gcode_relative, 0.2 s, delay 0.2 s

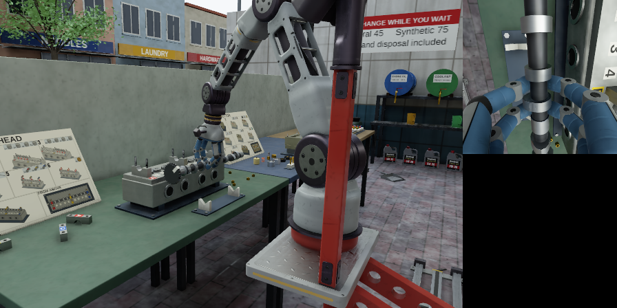R 774 -177 158, 14 0 -99, 99 -1 14, 13, tips 19 -16 146, 18 14 146, -18 14 146, -18 -15 147. Base. Camera 63 796 441, 52 -83 -20, -85 -53 2

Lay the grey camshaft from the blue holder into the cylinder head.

G91 G1 X37.8 Y3.6 Z21.9 A-0.2 B6.9 C-0.1 S0.3
